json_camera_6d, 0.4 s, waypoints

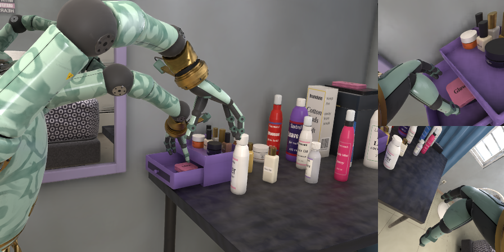R 47 16 733, -5 97 24, 96 -2 27, 81, tips 13 -10 103, 18 89 104, 3 90 105. L -28 88 1140, 22 88 41, 54 24 -80, 73, tips 12 3 104, 18 -82 105, 3 -82 106. Camera 450, 5 -97 -25
{"right": {"position": [0.047, 0.016, 0.733], "rotation": [-0.267, -0.247, 0.931, 0.962, -0.021, 0.271], "gripper": 0.081, "thumb": [0.013, -0.010, 0.103], "index": [0.018, 0.089, 0.104], "middle": [0.003, 0.090, 0.105]}, "left": {"position": [-0.028, 0.088, 1.140], "rotation": [0.810, -0.400, 0.428, 0.544, 0.240, -0.804], "gripper": 0.073, "thumb": [0.012, 0.003, 0.104], "index": [0.018, -0.082, 0.105], "middle": [0.003, -0.082, 0.106]}}

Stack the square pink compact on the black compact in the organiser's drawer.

{"right": {"position": [0.047, 0.015, 0.733], "rotation": [-0.267, -0.249, 0.931, 0.962, -0.023, 0.270], "gripper": 0.081, "thumb": [0.013, -0.010, 0.103], "index": [0.018, 0.089, 0.104], "middle": [0.003, 0.090, 0.105]}, "left": {"position": [-0.057, 0.032, 1.105], "rotation": [0.810, -0.398, 0.431, 0.545, 0.241, -0.803], "gripper": 0.073, "thumb": [0.012, 0.004, 0.104], "index": [0.018, -0.082, 0.105], "middle": [0.003, -0.083, 0.105]}}
